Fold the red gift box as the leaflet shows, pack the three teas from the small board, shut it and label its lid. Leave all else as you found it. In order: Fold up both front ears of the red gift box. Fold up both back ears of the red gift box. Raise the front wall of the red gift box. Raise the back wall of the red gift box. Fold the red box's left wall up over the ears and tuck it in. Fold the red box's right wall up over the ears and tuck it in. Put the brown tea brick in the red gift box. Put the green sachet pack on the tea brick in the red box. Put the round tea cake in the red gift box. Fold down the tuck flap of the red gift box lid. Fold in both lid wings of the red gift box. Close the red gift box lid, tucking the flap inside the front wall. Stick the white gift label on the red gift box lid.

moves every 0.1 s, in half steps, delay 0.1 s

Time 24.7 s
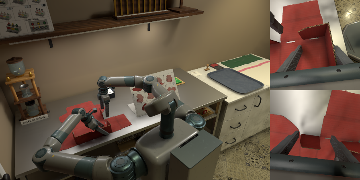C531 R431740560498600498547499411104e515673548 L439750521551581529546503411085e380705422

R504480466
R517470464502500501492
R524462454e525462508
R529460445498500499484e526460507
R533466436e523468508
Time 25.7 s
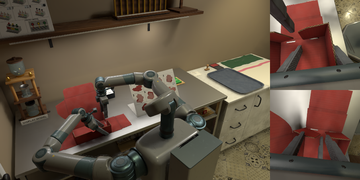C531 R438731540499600502546502411069e523663551 L439750521551581529546503411085e380705421

R518538469
R511544483
R507542490
hold
hold
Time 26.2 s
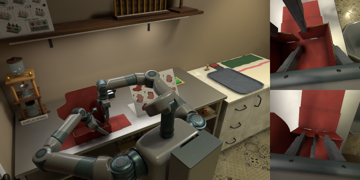C531 R440733536499600501546502411060e524664552 L439750521551581529546503411085e380705422

hold
L500496496493500501513e501490507
L497468492e497470505
L490430488
R505540494 L484388483
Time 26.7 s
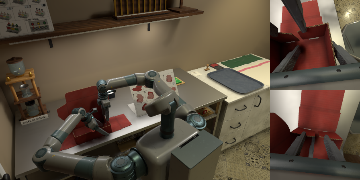C531 R440733536499600501546501411060e524664552 L439749521550582527546501411098e380702422

L466366471498500499500
L444364464498498499460
L418392458495490502460e485442456
L398426454489476503460e485448443
L380456449479454505460e485450434
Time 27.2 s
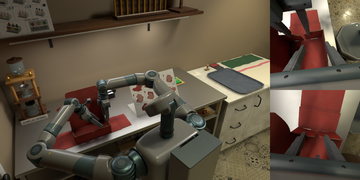C531 R440733536499600501546501411060e524664552 L429725515549583527549500413043e377690415

L369474445471432508460
L362482444465418511500
L360488445461410514500
L354494447460408513500
L346498445460408513500e500456473
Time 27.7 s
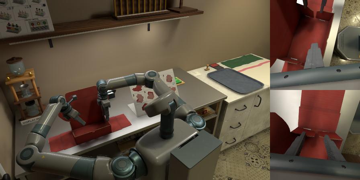C531 R440733536499600501546501411060e524664552 L403720504531591529584489446000e376681402

L336508442461408514500e501460480
L330518441460408515500
L329532443461410514500
L334544447461414514500
L349562457467426512500
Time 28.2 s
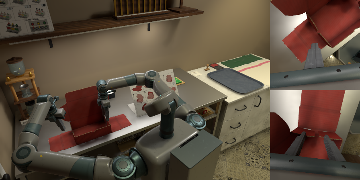C531 R440733536499600501546501411060e524664552 L371723492509598516599490508000e376676400

L367578469474440511500
L390596481479456510500e504526540
L415602490486468506500
L445578496491482504500
hold
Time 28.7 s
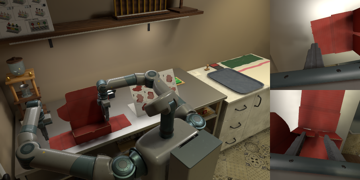C531 R440733536499600501546501411060e524664552 L347739487501600501590498544000e376680407

L490520502
L499506502
hold
hold
hold
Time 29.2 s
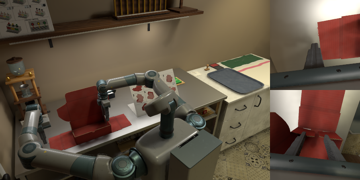C531 R440733536499600501546501411060e524664552 L345743487500600500589500546000e376681408

hold
L503500504
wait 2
L501532512500502500500
L500558518500504500500
L501564519
L504546513
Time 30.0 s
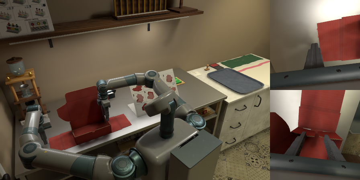C531 R440733536499600501546501411060e524664552 L345748488500600500589500545000e376685410

L512522511
L518508509
L518500509
L514496507
L514486507
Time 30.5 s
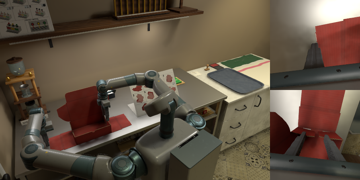C531 R440733536499600501546501411060e524664552 L346752490499600500589501545000e376686410

L517472507
L522452509
L531438514e504472509
L543432520504502493500e504468513
L556436527508502484500
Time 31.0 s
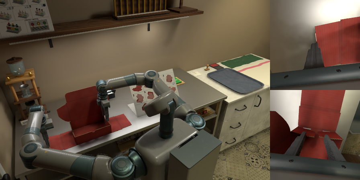C531 R440733536499600501546501411060e524664552 L347745490499600499589501545000e377682411

L567456532519502460500
L570482534531502437500
L568516533537502420500
L553534528540500419500
L541550521531500437500
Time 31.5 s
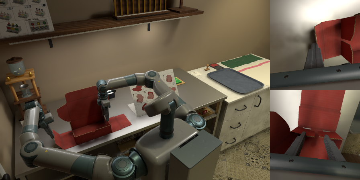C531 R440733536498600500546501411060e524664552 L358740496530594514585467542000e377687411

L532558517520500461500
L523548512510500480500e503536504
R508540497499498497500 L516530508e502518505
hold
hold
